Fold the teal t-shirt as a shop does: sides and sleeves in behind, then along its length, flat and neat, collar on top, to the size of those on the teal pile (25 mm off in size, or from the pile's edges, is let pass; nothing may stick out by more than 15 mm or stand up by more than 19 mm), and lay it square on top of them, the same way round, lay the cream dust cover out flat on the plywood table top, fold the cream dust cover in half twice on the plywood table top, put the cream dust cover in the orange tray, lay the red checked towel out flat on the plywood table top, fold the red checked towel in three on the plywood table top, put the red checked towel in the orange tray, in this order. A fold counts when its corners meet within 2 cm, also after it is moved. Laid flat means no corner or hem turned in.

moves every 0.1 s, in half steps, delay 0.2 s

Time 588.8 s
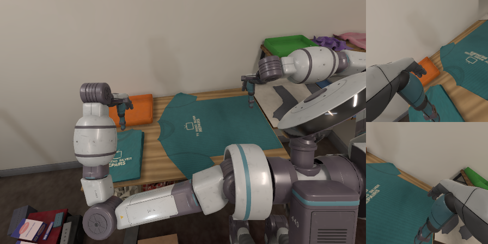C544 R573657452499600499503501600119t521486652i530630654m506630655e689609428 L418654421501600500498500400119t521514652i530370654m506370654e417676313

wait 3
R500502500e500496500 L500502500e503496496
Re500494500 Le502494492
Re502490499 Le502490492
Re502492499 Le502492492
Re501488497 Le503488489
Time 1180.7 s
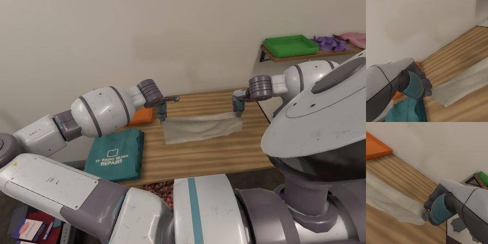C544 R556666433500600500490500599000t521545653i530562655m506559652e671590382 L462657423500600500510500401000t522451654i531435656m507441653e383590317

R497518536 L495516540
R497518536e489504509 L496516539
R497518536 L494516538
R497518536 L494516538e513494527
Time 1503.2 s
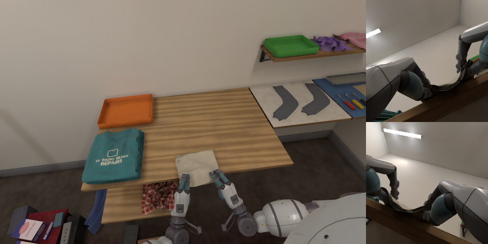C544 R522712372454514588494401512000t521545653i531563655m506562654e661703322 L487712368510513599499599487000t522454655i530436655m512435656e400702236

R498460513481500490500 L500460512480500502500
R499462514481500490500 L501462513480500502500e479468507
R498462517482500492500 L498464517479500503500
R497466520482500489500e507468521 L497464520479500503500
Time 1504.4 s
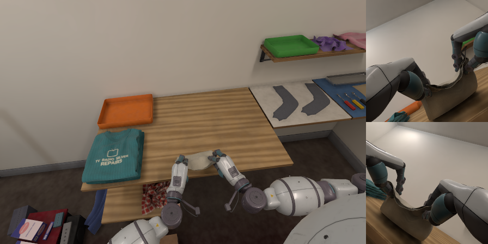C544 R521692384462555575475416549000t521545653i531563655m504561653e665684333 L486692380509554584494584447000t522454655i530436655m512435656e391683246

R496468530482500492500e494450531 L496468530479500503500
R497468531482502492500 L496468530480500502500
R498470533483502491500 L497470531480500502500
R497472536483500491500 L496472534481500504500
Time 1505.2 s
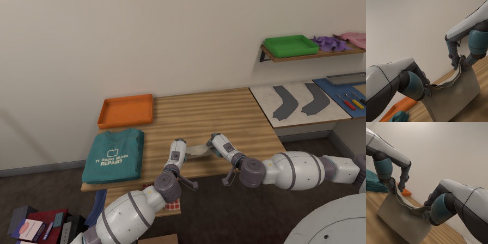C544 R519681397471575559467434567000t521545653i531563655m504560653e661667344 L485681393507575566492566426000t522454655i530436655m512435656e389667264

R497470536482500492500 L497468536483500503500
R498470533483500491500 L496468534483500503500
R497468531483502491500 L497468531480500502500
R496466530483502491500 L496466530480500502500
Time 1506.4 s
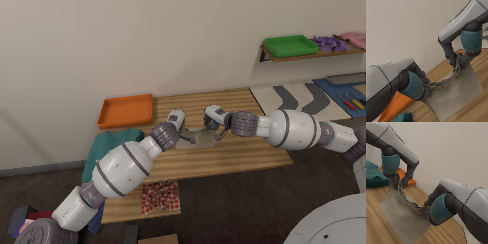C544 R518663411484594531459465584000t521545653i531563655m504560653e651644355 L483663407504593536490536407000t522454655i531435655m512434657e394645287

R501500502
R503500501500502500500
hold
R503502501
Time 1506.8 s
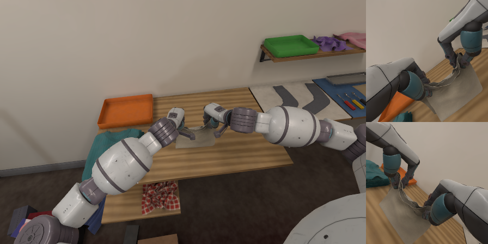C544 R517662411485594530459466585000t521545653i531563655m504560653e650643356 L483662408504594534490535407000t522454655i531435655m512434657e395644287

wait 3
R497504495 L494502494
R492504491 L491502489
R489502488 L489502485
R489500488 L490502487
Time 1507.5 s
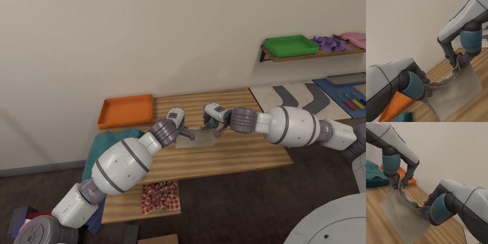C544 R517662410485594530459466585000t521545653i531563655m504560653e650643356 L483662407504594534490535407000t522454655i531436655m512434657e394644286

L493502492
R498502497
L500500500
hold
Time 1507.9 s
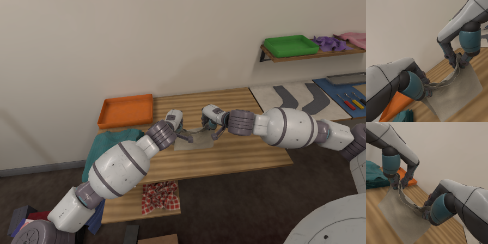C544 R515662409485594530459466585000t521545653i531563655m504560653e648643357 L481662405504594535490535407000t522454655i531436655m512434657e393645284

hold
hold
hold
R500494500e496512500 L500494500e506510503
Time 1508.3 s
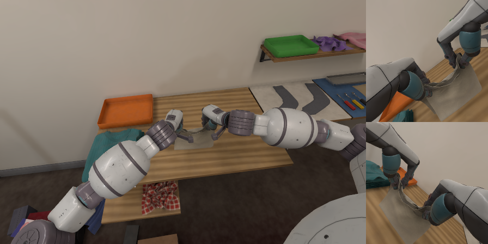C544 R515662409485594530459466585000t521545653i531563655m504560653e648643357 L481662405504594535490535407000t522454655i531436655m512434657e393645284

R500478500e485538497 L500478500e513528507
R499460498502500499500e475550493 L500462500e520534507
R500448500e469544490 L498448501501500502500e525528509
R500438500e465532490 L500438500e527516512
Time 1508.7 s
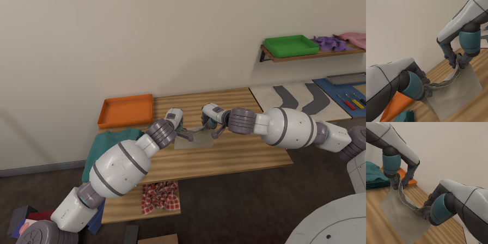C544 R515658408485594530459466585000t521545653i531563655m504560653e646649356 L481658405504594535490535407000t522454655i531436655m512434657e395649285

R500442500e466520489 L500442500e524506510
R500448500e471508489 L500450500e522498506
R501454502502500499500e475500489 L500454500e520492503
R500458500e477500488 L500458500e520492503
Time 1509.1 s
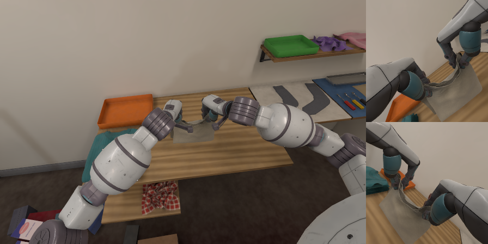C544 R515646408485594531459466585000t521545653i531563655m504560653e639653354 L481646405503594535490535407000t522454655i531436655m512434657e400650287

R500460500e472504486 L500458500e523496503
R498464501e467508482 L500464500e527500503
R498476501e468514476 L498478501e529504498
R500494500e470528480 L501496502e527520499
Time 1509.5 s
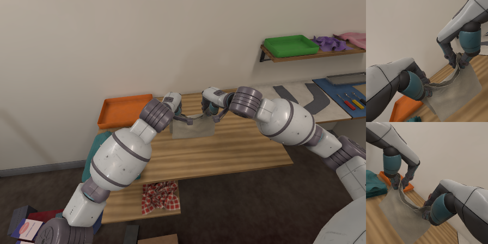C544 R515637408485594531459466584000t521545653i531563655m504560653e633654351 L481637405503594535490535407000t522454655i531436655m512434657e405649288

R500504500499502498500e480526488 L500504500e516520500
L500506500
hold
hold
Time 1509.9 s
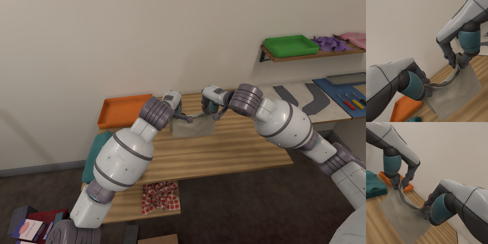C544 R515637409485594530459466585000t521545653i531563655m504560653e629658348 L481637405503594535490535407000t522454655i531436655m512434657e408652288

hold
hold
hold
hold
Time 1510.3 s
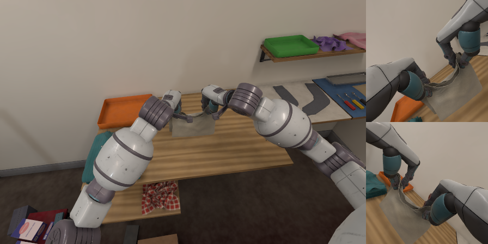C544 R515637408485594530459466585000t521545653i531563655m504560653e629658348 L481637405503594535490535407000t522454655i531436655m512434657e408652288

L500500500
hold
hold
hold
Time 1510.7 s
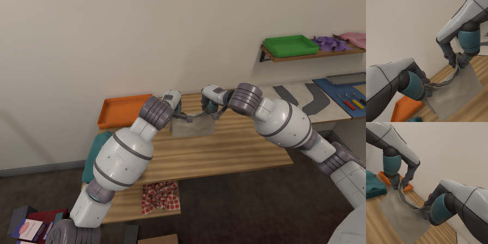C544 R515637408486594530459466585000t521545653i531563655m504560653e629658348 L481637405503594535490535407000t522454655i531436655m512434657e408652288

B504499501
B512498503
B524496505
B535494507
B545492509
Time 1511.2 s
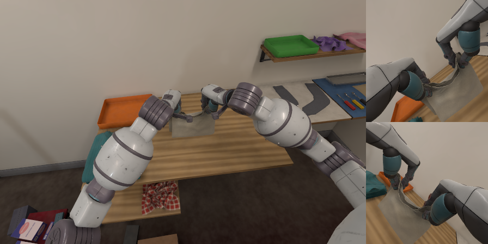C544 R514636410485594531459466584000t521545653i531563655m504560653e628658353 L480636406503594535490535407000t522454655i531436655m512434657e408652291

B553491511
B559490512
B565489513
B569488514
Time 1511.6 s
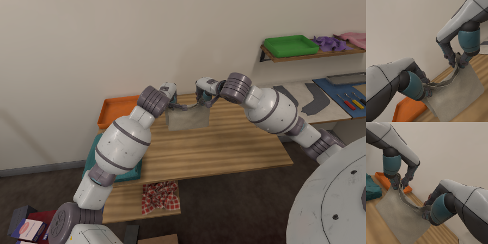C544 R508637429485594530457466584000t521545653i531563655m504560653e623658376 L475637424502594535493535407000t522454655i531436655m512434657e405652307

B571488515
R500504504 B571488515
B569488514
B566488513
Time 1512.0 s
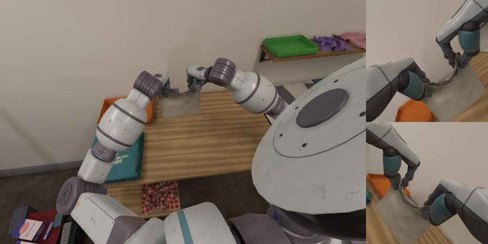C544 R498637456483594529453466582000t521545653i531563655m504560653e615658408 L465637450501594535496535406000t522454655i531436655m512434657e400652330

B561489512
B555491511
B547492510
B538493508
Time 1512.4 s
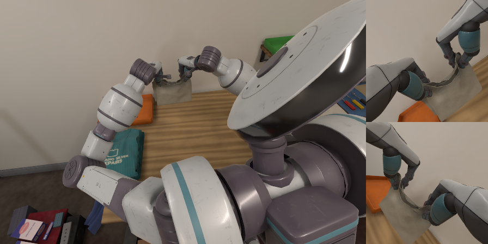C544 R488637481482594529450466580000t521545653i531563655m504560653e607658436 L455637473499594535500535406000t522454655i531436655m512434657e395652351

L499496494500500500500 B527495506
B516497503
hold
hold
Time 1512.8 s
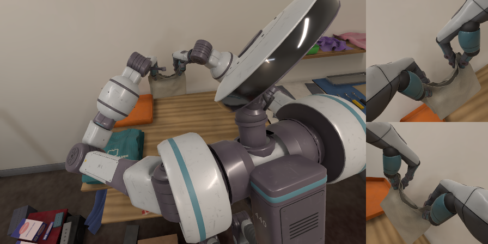C544 R482638494482594528449467579000t521545653i531563655m504560653e603658449 L449638486499594534502534406000t522454655i531436655m512434657e392652360

L502496495
hold
hold
hold
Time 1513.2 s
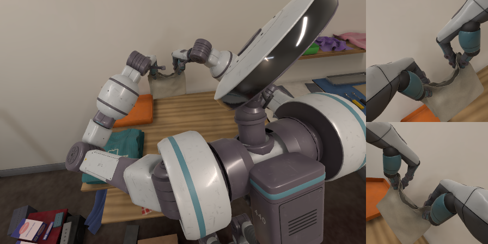C544 R482637493482594528449466579000t521545653i531563655m504560653e603658449 L449637485499594535502535406000t522454655i531436655m512434657e392652360

hold
hold
hold
R500500500 L500500500
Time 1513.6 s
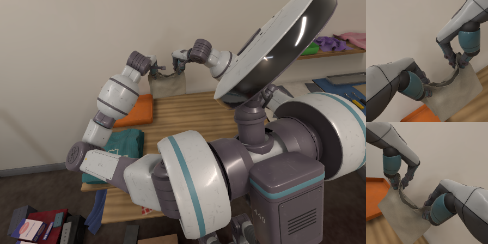C544 R482637494482594528449466579000t521545653i531563655m504560653e603658449 L449637486499594535502535406000t522454655i531436655m512434657e392652360

hold
hold
hold
hold
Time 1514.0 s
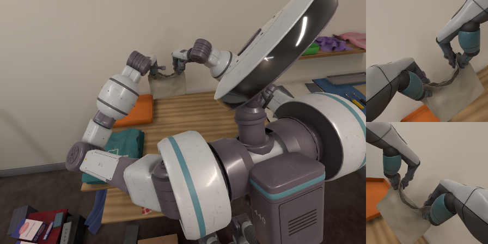C544 R482637494482594528449466579000t521545653i531563655m504560653e603658449 L449637486499594535502535406000t522454655i531436655m512434657e392652360

hold
hold
hold
R490500499 L490500499
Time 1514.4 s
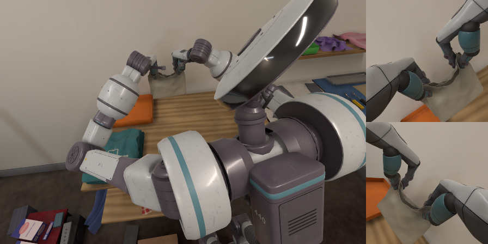C544 R482637494482594528449466579000t521545653i531563655m504560653e603658449 L449637486499594535502535406000t522454655i531436655m512434657e392652360

R478500498 L478500498
R464500497 L461500496
R452500497 L451500498
R443500497 L442500498
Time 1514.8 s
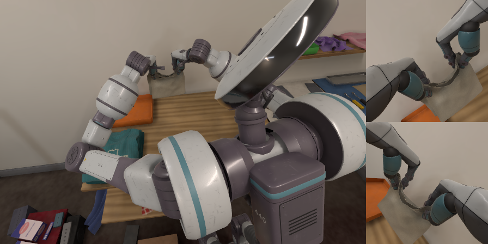C544 R479637494482594528449466579000t521545653i531563655m504560653e599658449 L446637486499594535502535406000t522454655i531436655m512434657e391652358

R437500499503502501500 L436500500
R434502500 L434502500503500501500
R435502502e447490504 L433502503
R438502505 L435504507
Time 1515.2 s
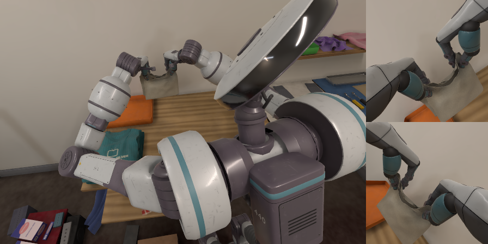C544 R467637493482594529449466579000t521545653i531563655m504560653e587657450 L435637485499594535502535406000t522454655i531436655m512434657e387651352

R440502504503500501500 L438502507
R441504506 L439504509
R442504507 L440504511502500499500
R444504511501502502500 L441504513e489490485
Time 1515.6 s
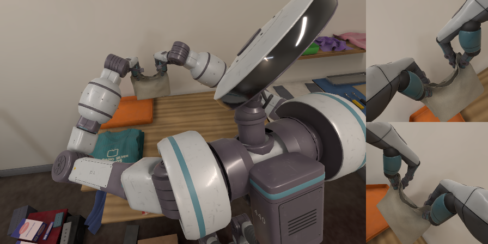C544 R455638494482594530449465579000t521545653i531563655m504560653e577655451 L422638487499594535502535407000t522454655i531436655m512434657e385649348

R444504511 L442504512
R447504512e460488497 L443504513501500502500
R448504513504500503500e464486497 L447504516
R451506514 L450506517
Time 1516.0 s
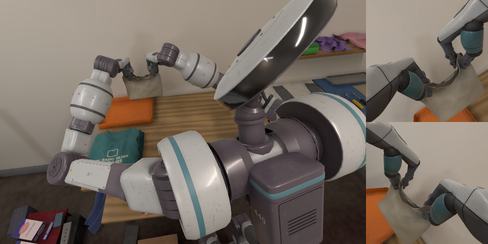C544 R443639496482594530450465579000t521545653i531563655m504560653e567653450 L410639489499593536502536407000t522454655i531436655m512434657e383648346

R453508515 L450508517502500499500
R454506517 L451508518
R454506517503500501500 L452506517503500501500
R456506516 L455506518
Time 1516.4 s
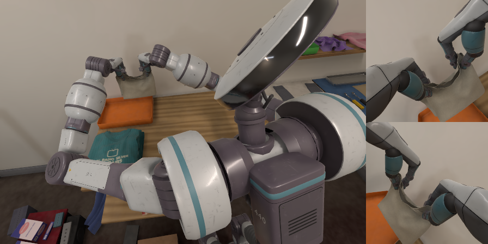C544 R433640499481593531451464579000t521545653i531563655m504560653e559651449 L399640493500593537501537407000t522454655i531436655m512434657e383647346

R460506518 L456508520
R459508521501502502500 L458508523
R459512525504502503500 L456510527503500501500
R457516529 L453514531
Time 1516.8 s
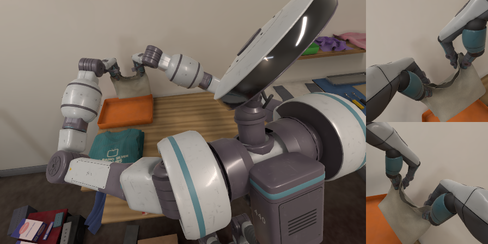C544 R424642502481593532451463579000t521545653i531563655m504560653e551649447 L390642497499593537501537407000t522454655i531436655m512434657e384646348

R457518533504500503500e471486493 L453520535503500501500
R457520538 L456522541504500500500
R462524542504500503500 L458526544
R462530542e477474499 L459528546504500503500
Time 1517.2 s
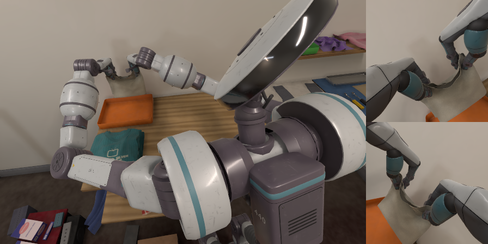C544 R414645508480592533452461579000t521545653i531563655m504560653e544646445 L381645503500592539501539408000t522454655i531436655m512434657e386646353

R466532542504500503500e488454511 L463530544504502503500
R472532541504502503500e492450514 L469532543
R479534540e490462506 L474532540503500501500
R485538534e495472503 L483536535504500503500
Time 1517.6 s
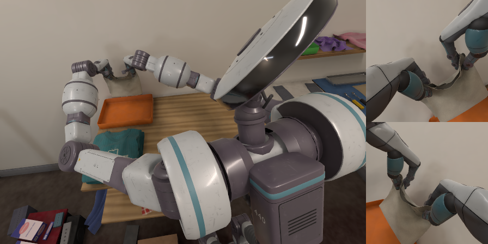C544 R407651516480591535453459578000t521545653i531563655m504560653e539638446 L373651512500591541499541409000t522454655i531436655m512434657e390647361

R493538532502500503500e501476506 L489538529
R499546526e507484508 L496544525503500501500
R502548524e506488506 L497546523503498501500
R501550518501498502500e505490504 L496550518503498501500
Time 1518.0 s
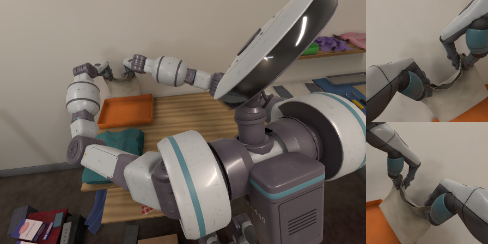C544 R404658522479591537454458578000t521545653i531563655m504560653e538633447 L370659519500591542499542409000t522454655i531436655m512434657e394648367

R500546516e504488503 L496546514
R501538511e502490503 L498536508503500501500
R502528508500500500500e501492502 L500526504
R502514503e503496501 L499514503
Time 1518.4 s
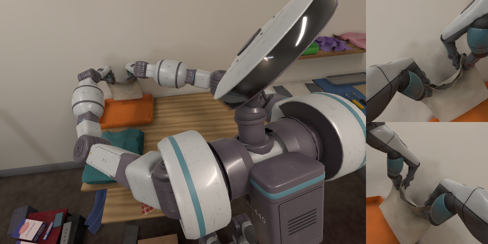C544 R403668526478590538454456577000t521545653i531563655m504560653e538631447 L370668523500590543499543410000t522454655i531436655m512434657e397651369

R503504501e503498501
hold
hold
R501500502
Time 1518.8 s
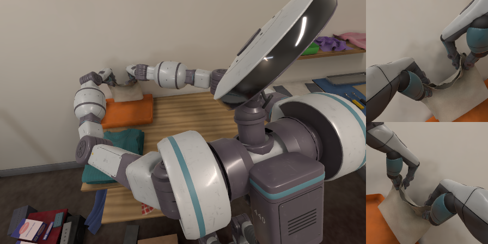C544 R403670527478590538454456577000t521545653i531563655m504560653e538631447 L370671524500590544499544410000t522454655i531436655m512434657e397652369

hold
hold
hold
hold
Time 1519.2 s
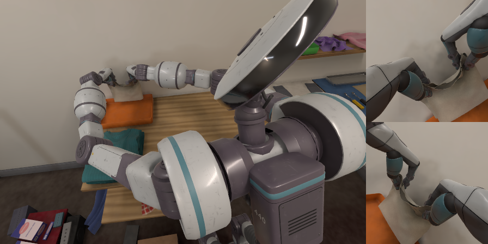C544 R403671527478590538454456577000t521545653i531563655m504560653e538631447 L370671524500590544499544410000t522454655i531436655m512434657e397652369

R501504502e501494502 L500504500
R501510502e501490502 L498508501
R500516504e498490501 L499516503
R500518504e496494500 L497518504
R500524504e496502497 L499524503
R499524503e500508496 L498522501
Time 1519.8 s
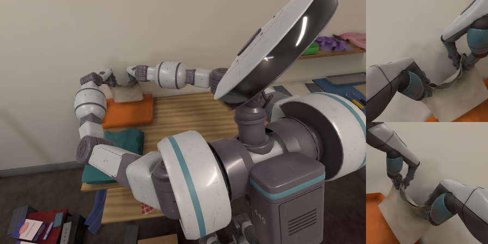C544 R403673527478590538454456577000t521545653i531563655m504560653e537629447 L370673524500590544499544410000t522454655i531436655m512434657e398653369

R501524502e498510497 L498522501
R502522499e501510497 L500520500
R502518495 L502518495
R503516489 L502518487
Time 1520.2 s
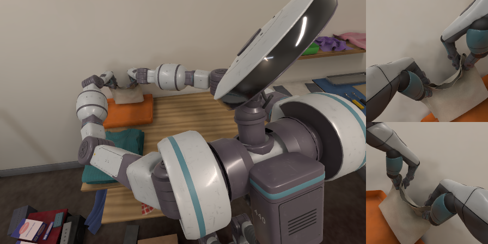C544 R403677528478590538454456577000t521545653i531563655m504560653e537631447 L370677524500590544499544410000t522454655i531436655m512434657e399655370

R504514482 L500514479
R502514476e513522499 L500512475499500498500
R503514473 L501514474
R502514476 L502516476
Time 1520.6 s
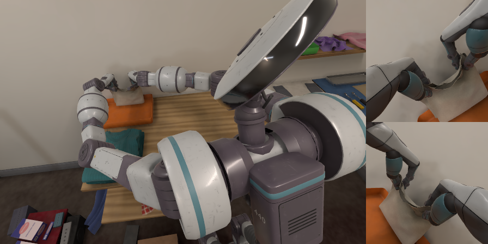C544 R404681525478590538454456577000t521545653i531563655m504560653e538634447 L370680522500590544499544410000t522454655i531436655m512434657e398657365

R503516480 L503516480
R503518480 L501516481498500501500
R503518480497500499500 L503518480
R504516482 L501516481
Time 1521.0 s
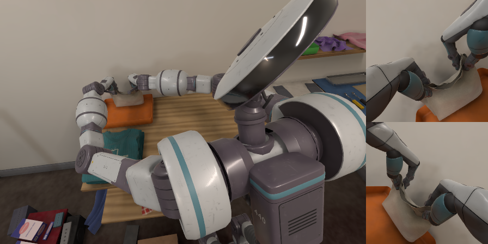C544 R404684520478590538454456577000t521545653i531563655m504560653e540637447 L370684517500590544500544410000t522454655i531436655m512434657e396660361

R502516483 L501518481497500499500
R501518481 L501516481
R501518481499500498500 L501518481
R503520480 L501520481
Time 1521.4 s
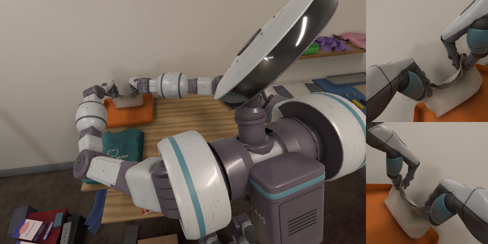C544 R404687517478590537454457578000t521545653i531563655m504560653e541640446 L371687513500591542500542409000t522454655i531436655m512434657e395662357

R504518482497500499500 L502518483497500499500
R504518482 L502516483
R502516483497500499500e503502501 L502518483
R501518481 L501520481498500501500
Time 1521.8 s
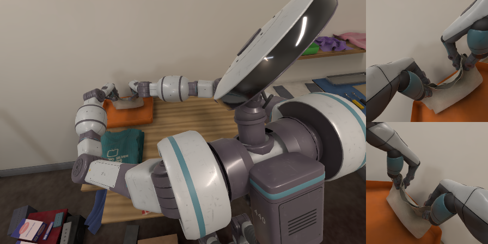C544 R405691513479591536454458578000t521545653i531563655m504560653e543643446 L371691509500591541500541409000t522454655i531436655m512434657e394664353

R502518483499500498500 L501518481e490500483
R502520483 L501518481498502501500
R502518483499500498500 L502518483
R501518481 L502518483497500499500
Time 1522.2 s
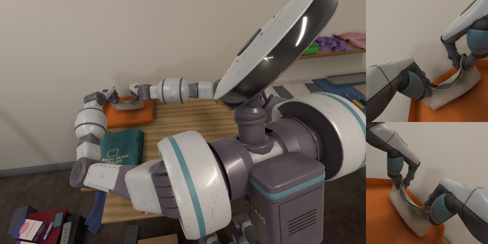C544 R405694509479591535454459579000t521545653i531563655m504560653e543644446 L371694506500591541500541409000t522454655i531436655m512434657e393664349

R502518483497498499500 L501518481
R504518482 L501518481
R504518482499500498500 L501518481498500501500
R503518480499500498500 L502518483
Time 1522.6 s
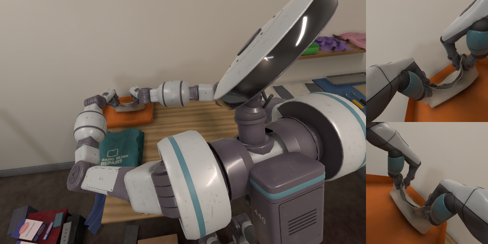C544 R405698506479592534453460579000t521545653i531563655m504560653e544646445 L372698502500592539500539408000t522454655i531436655m512434657e392666345

R501518481 L502518483497500499500
R502518483497500499500 L501518481
R502516483e502502499 L501516481
R504516482499500498500 L501516481498500501500
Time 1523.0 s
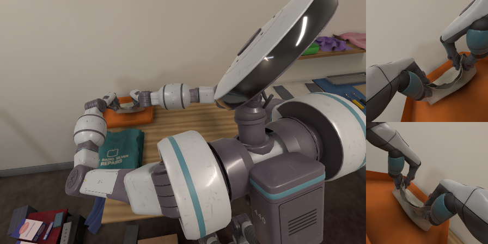C544 R406702502480592534453461579000t521545653i531563655m504560653e544649444 L372702498500592538500538408000t522454655i531436655m512434657e391667342

R503514480498500497500 L501514481
R503516480496500497500 L503518480496500500500
R503516480496500497500 L503518480
R503516480496500497500 L501514481496502500500
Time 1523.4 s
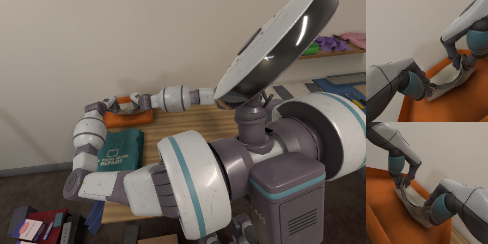C544 R406705498481593532453463580000t521545653i531563655m504560653e545650444 L373705494500593537500537407000t522454655i531436655m512434657e391668338

R503516480496500497500 L500514479496502500500
R501514481496500497500 L500514479496500500500
R502514483 L501516481
R502512483496500497500 L503512485497500499500
